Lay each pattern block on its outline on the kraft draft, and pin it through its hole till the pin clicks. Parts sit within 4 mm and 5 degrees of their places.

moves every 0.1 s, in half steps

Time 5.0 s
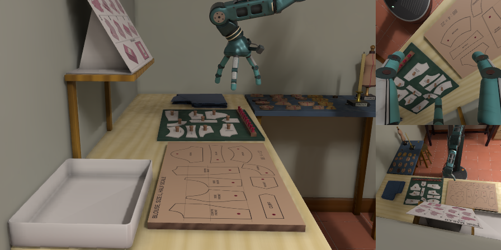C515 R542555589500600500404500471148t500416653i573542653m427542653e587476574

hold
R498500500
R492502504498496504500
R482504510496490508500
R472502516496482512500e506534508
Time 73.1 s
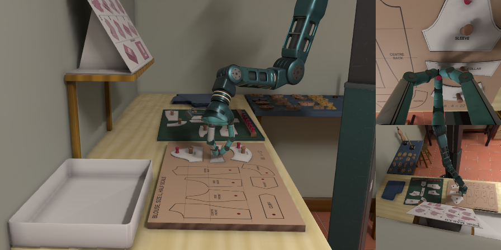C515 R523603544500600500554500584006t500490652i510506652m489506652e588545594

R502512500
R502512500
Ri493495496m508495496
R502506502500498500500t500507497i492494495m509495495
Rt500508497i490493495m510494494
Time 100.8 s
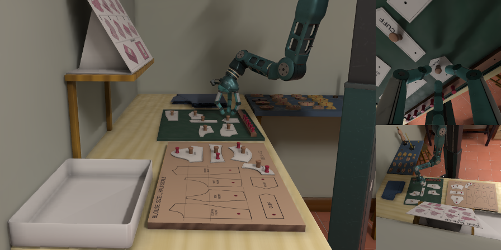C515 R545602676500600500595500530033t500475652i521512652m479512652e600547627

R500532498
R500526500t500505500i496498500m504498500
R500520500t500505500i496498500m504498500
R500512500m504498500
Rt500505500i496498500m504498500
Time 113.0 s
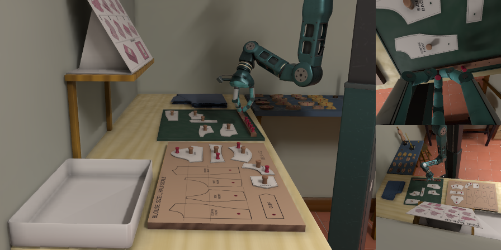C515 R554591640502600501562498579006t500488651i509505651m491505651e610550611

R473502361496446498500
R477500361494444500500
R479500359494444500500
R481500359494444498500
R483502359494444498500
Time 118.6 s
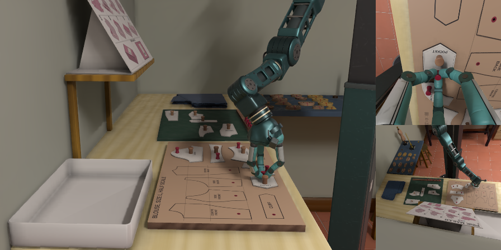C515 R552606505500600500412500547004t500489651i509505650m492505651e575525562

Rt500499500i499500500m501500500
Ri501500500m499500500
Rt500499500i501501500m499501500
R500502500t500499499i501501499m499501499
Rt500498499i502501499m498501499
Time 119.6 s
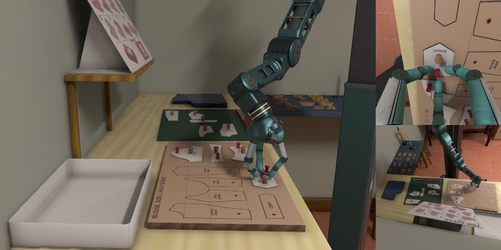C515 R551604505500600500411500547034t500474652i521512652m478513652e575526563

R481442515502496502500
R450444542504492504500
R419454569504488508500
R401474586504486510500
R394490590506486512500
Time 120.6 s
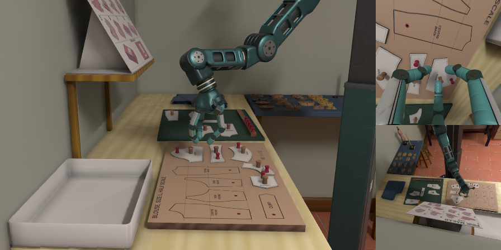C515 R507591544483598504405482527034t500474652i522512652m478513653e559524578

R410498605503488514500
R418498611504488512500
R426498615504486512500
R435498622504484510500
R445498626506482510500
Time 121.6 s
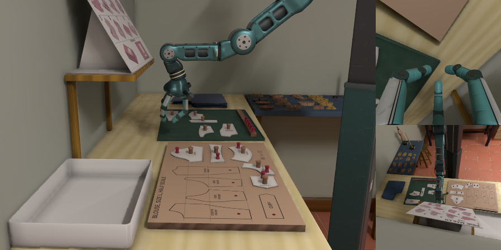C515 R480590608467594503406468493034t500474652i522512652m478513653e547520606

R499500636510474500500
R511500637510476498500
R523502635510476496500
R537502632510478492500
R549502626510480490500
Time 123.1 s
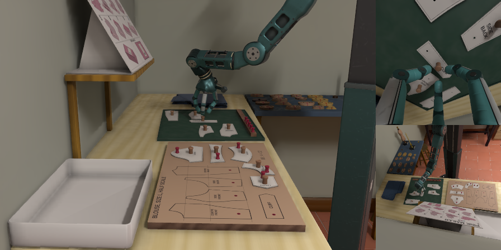C515 R517600672489599508408493462034t500474652i522512652m478513653e566533632

hold
R500500500
R500502500t500503500i498499500m503499500
R500514498t500505500i496498500m504497500
R498528500t500505500
R498534500t500505500i496498500m505497500
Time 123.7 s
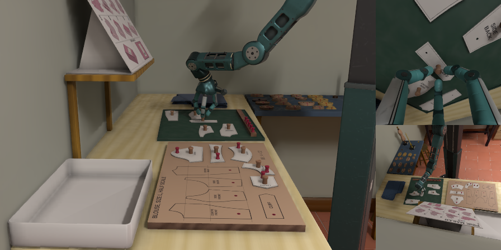C515 R517603672489599508408493462027t500479652i519511652m481511653e565532632

R500530500t500505500i496498500m505497500
R500520500t500505500i496498500
R500512500t500505500i496498500m505497500
Rt500505500i496498500m505497500
Rt500505500i496498500m505497500
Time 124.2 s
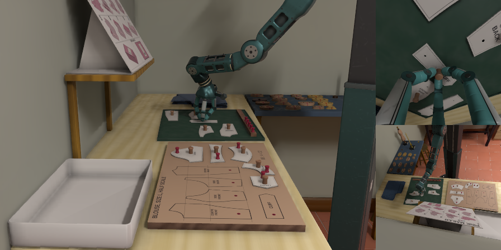C515 R517607673489599508408493462013t500486653i514508653m488507653e564531633

Rt500502500i496497500m501499500
Rt500503498i495497497m505497497
Rt500506496i491495494m510494494
Rt500510494i488493492m514492491
R500498500m512493492
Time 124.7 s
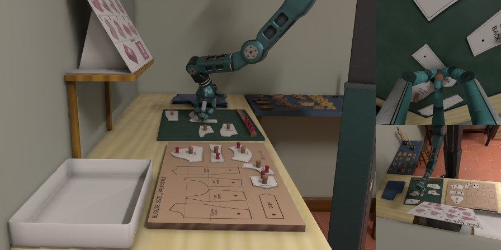C515 R517607673489599508408493462009t500488651i512507652m490506652e564531633

R500494500t500508496m511493493
R500480500
R498464500
R488442498500500504500
R470430493500500508500
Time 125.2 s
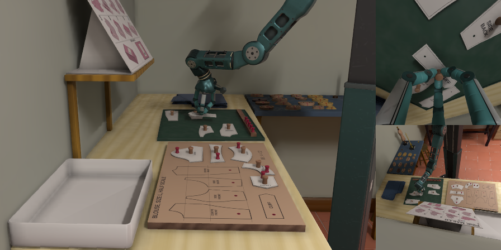C515 R516600672488599508408492462009t500488651i512507652m490506652e565532632

R431434483499502514500
R393448472499506522500
R378464453497512526500
R380476433495516526500
R399482410493524522500
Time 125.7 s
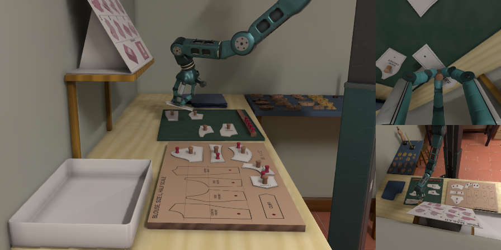C515 R488588661469595508408473471009t500488651i512507652m490506652e553523630

R420484391491530520500
R445490374489536514500
R463494364488538510500
R479496361486540505500
R491500362486540501500
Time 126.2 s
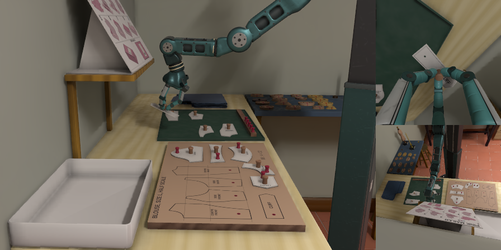C515 R477585631463592511407463501009t500488651i512507652m490506652e547519617

R501502360486540499500
R509500358486540497500
R515496360486542495500
R519488361486542493500
R521480363488540492500
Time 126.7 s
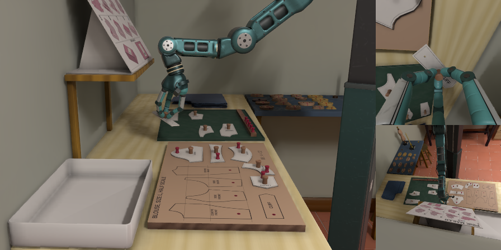C515 R480584591471595513414469541009t500488651i512507652m490506652e546519602

R525472365490538490500
R527462369490536490500i489492493m510494494
R529452373490536490500
R533444377490536490500
R535438379490534488500
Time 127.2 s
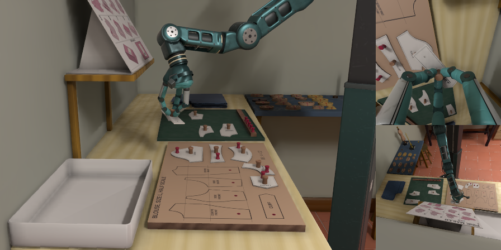C515 R488573558485598513430480569009t500488651i512507652m490506652e546514587

R537434381490532488500i489492493
R539432383492532490500i489492493
R544432386492532492500i489492493
R549434384490534494500i489492494m510494495
R552444384490536494500i489492494
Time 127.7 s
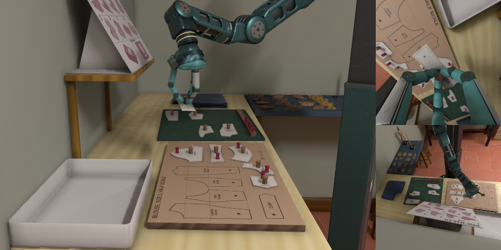C515 R499556527495600508452491587009t500488651i512507652m490506652e548509573

R555450382490536496500i489492493
R555460382490536498500i489492493
R554470384492536498500i489492493m510494494
R548480400492532498500i489492493
R539488417494526498500i489492493
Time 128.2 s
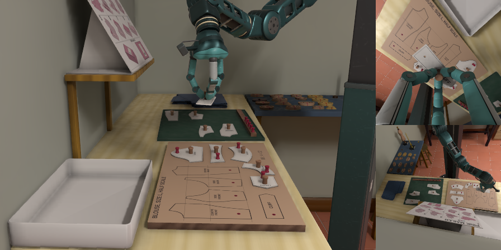C515 R512548499500600502480498598009t500488651i512507652m490506652e556505559

R528496443494518500500i489492493
R519498463496512500500i489492493
R509500484i489492493
R502498494i489492493
Ri489492493
Ri489492493
Ri489492493 B500500501
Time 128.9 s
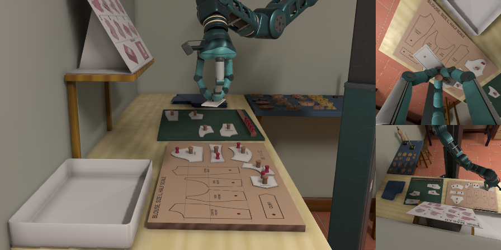C515 R516547492500600500487500599009t500488651i512507652m490506652e559504555

Ri489492493 B500500510
Ri489492493 B500500527
R502500498i489491493 B500500546
Ri489491493 B500500560
R504500496i489491493 B500500565
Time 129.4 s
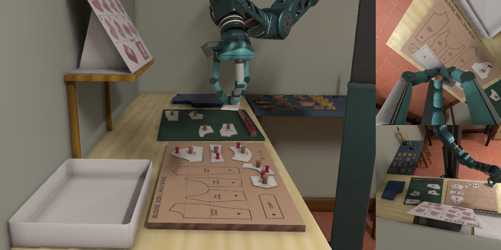C515 R528547480500600500476500597009t500488651i512507652m490506652e564504548

Ri490491493 B500500563
Ri490491493 B500500552
Ri490491493 B500500537
R497500503i490491493 B500500517
Ri490491493
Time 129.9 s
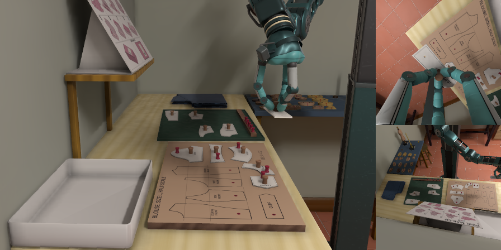C515 R549547465500600500460500592009t500488651i512507651m490506652e573504538

R495500503i490491493
Ri490491493
Ri490491493
Ri490491493
Ri490491493
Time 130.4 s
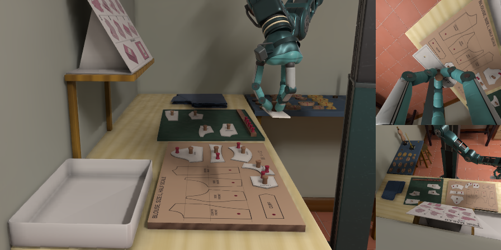C515 R548547466500600500461500592009t500488651i512507651m490506652e573504538

Ri490491493
Ri490491494
Ri490491494
Ri490491494
R500502500i489491493
R500510500i489491493e500510500
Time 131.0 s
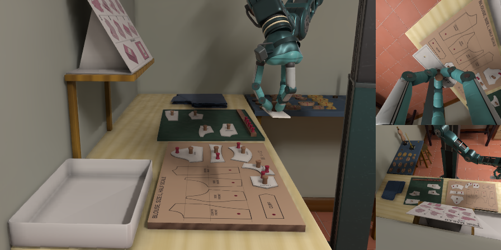C515 R548548466500600500461500592009t500488651i512507651m490506652e573504538

R500522500i489491493e500524500
R499534502i489491493e500536500
R500544500t501508496i489491493e500542500
R500554500t501508496i489491493e501548503
R502554501t501508496i489491493e502548501
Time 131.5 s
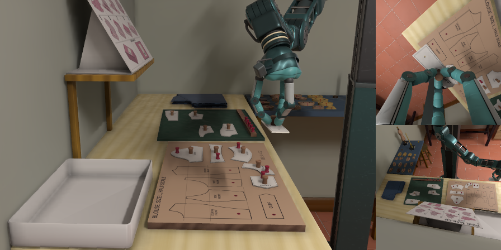C515 R548557466500600500461500592009t500488651i512507651m490506652e573513538

R500548500t501508496i489490493e500544500
R500544500t501508496i489490493m509495495e500544500
R500542500t501508496i489490493e500546500
R500542500t501508496i490490493e500546500
R500544500t501508496i490490493e500546500
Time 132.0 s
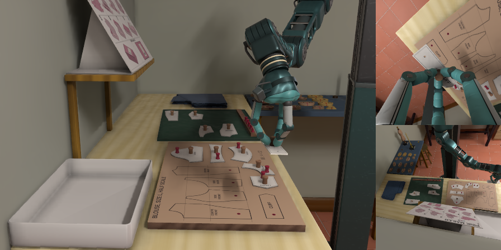C515 R548569465500600500461500592009t500488651i512507651m490506652e573525538

R499548502t501508496i490490493e500546500
R499544502t501508496i490490493e500544500
R500540500t501508496i490490493e500542500
R500540500t501508496i490490493e500542500
R502542501t501508496i490490493e500544500
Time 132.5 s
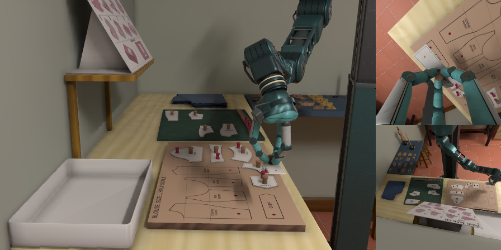C515 R548579466500600500461500592009t500488651i512507651m490506652e573536538

R500544500t501508496i490490493e500544500
R500544500t501508496i490490493e500544500
R500538500t501508496i490490493e500542500
R500526500i490490493e499536497
R500512500i490490493
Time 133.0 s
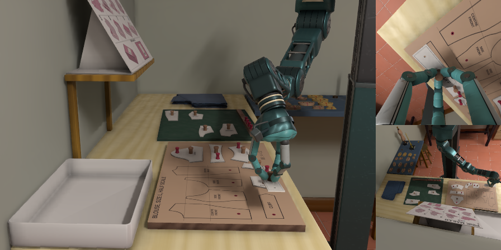C515 R548590466500600500461500592009t500488651i512507651m490506652e573547538

Rt501509496i490490493
Rt501509496i490490493
Rt501509496i490490493
Rt501509496i490490493
Rt501509496i490490493
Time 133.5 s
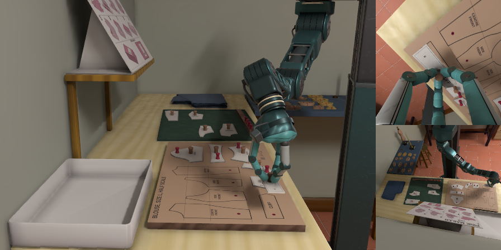C515 R548591465500600500461500592009t500488652i512507651m490506652e573548538

R502508501i490490493
R503516499503500499500t501509495i490490493
R503526499t501509495i490490493
R502528501t501509495i490490493
R501524503t501508496i489490493
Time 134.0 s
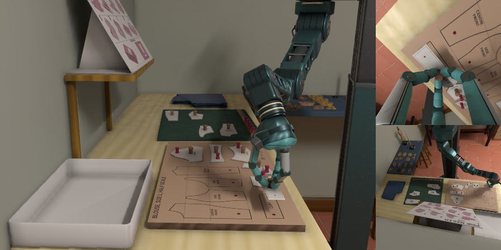C515 R549595465501600501461499592009t500488652i512507651m490506652e573548538

Rt501508496i489490493
Rt501509496i490490493
Ri490490493
Ri490490493
R502514501503502499500t501509495i490490493
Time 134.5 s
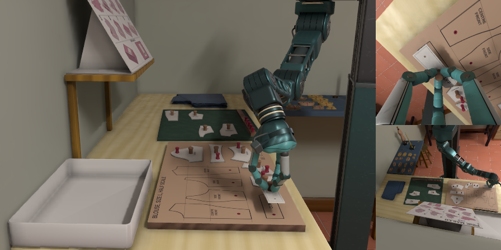C515 R549597466501600501461499592009t500488652i512507651m490506652e573548538

R502530501503506499500t501509495i490490493
R502538501503506499500t501509495i490490493
R503534499500506500500t501508496i490490493
R503526499t501508496i490490493
R502518501i490490493
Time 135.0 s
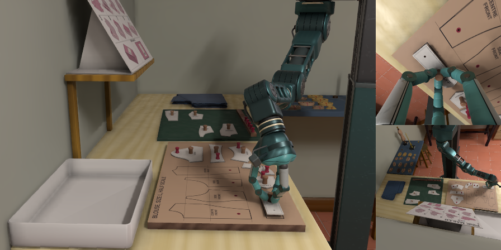C515 R549605465501600503465498594009t500488652i512507651m490506652e574549539

R500508500t501509495i490490493
Rt501509495i490490493
Rt501509495i490490493
Ri490490493
Rt501508496i491491494m508496496
Rt500504498i496496497m504498498
Rt500499500i501500500m499500500
Rt500499500
Rt500498500i501501500m499501500
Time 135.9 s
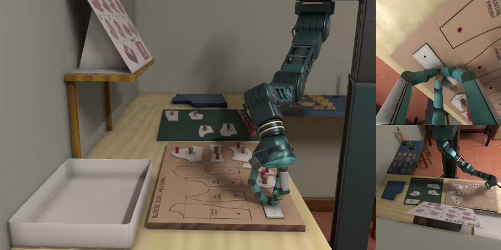C515 R549606465501600502465498594012t500487652i513508652m489507652e574550539

Rt500498500i502501500m498501500
Rt500496500i503502500m497502500
Rt500490500i509505500m490506500
Rt500490500
Rt500493501i505503501
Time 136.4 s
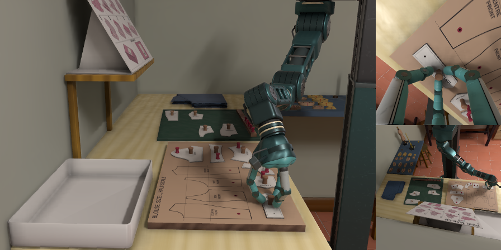C515 R549606465501600502465498594029t500478652i520512652m481511652e574550539

Rt500497501
hold
hold
R500486500
R499468502
R494448513502502501500
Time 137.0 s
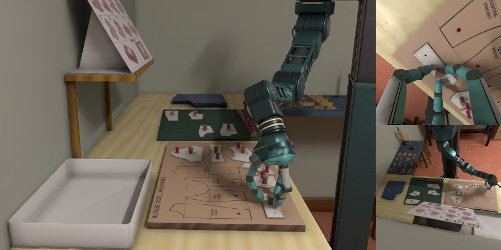C515 R549603465501600502465498594034t500475653i522513653m478513652e574550539

R485438529503506499500
R468446559501516496500
R451466594501524496500
R441486618504530495500
R439496625504532495500
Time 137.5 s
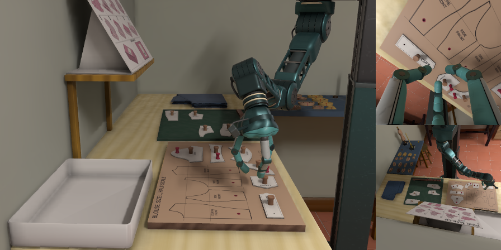C515 R540592483504600503479498598034t500475653i522513653m478513652e570559548

R440500628503534497500
R444502629503534499500
R447502632503534499500
R449502633503534499500
R453500634502536501500
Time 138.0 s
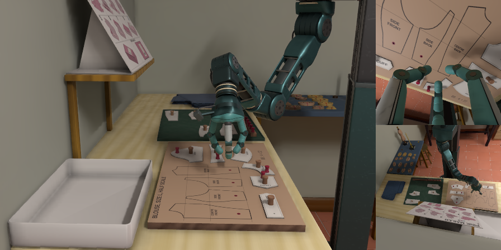C515 R526592516506600502509498600034t500475653i522513653m478513652e566571567

R455500633502536501500
R461502636501536503500
R463502635501534503500
R467502636499536502500
R469500637499536502500
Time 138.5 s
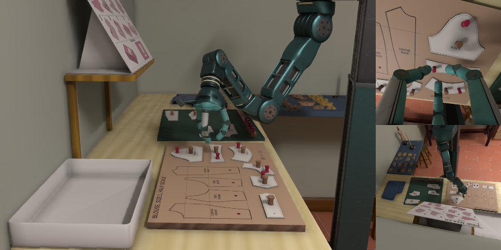C515 R516592550505600499540499592034t500475653i522513653m478513652e565579586

R471500638499536502500
R473500638501534503500
R475502637501534503500
R478500636502534501500
R481500637502536501500
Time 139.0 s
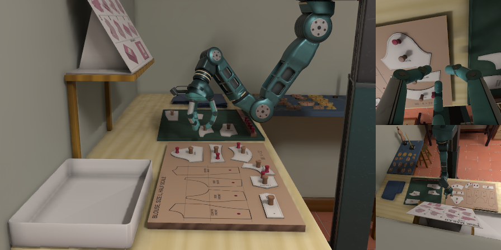C515 R509592585503600497566500575034t500475653i522513653m478513652e566581602

R483500639502536501500
R485500638502534501500
R487500639503534499500
R490500637503534499500
R492500638504534501500
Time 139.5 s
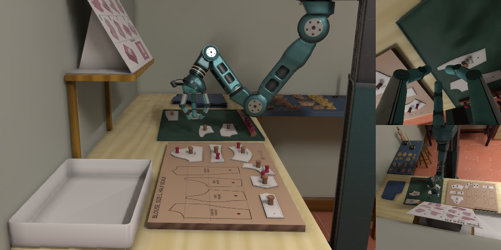C515 R506592621502600497586500551034t500475653i522513653m478513652e565580618

R495500639504534501500
R497498640504534499500
R500498639504534499500
R502500637504534501500
R506500638504534501500
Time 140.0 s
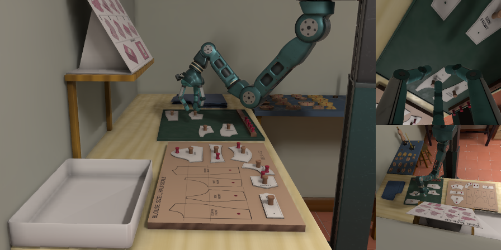C515 R505592653502600499597498525034t500475653i522513653m478513652e565575634

R509500637502532501500
R511504636502532501500
R512514632504532501500
R510524612504528501500
R509530589503524503500
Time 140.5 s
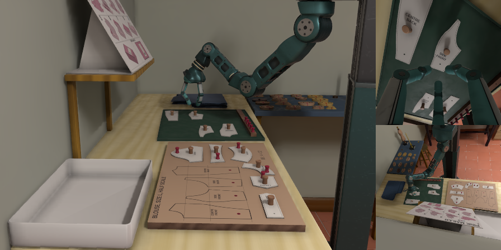C515 R508594688501600499600499497034t500475653i522513653m478513652e566567649

R505532558501516503500
R502532532502508501500
R500522513
hold
hold
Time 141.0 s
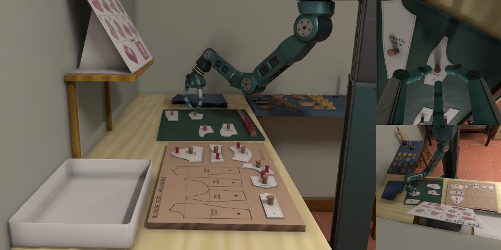C515 R509600700501600500599499487034t500475653i522513653m478513652e567566651

hold
R499514497t500504500i496498500m503498500
R497528497t500506500i495497500m504498500
R499534497
R498526499t500506500i495497500m504498500
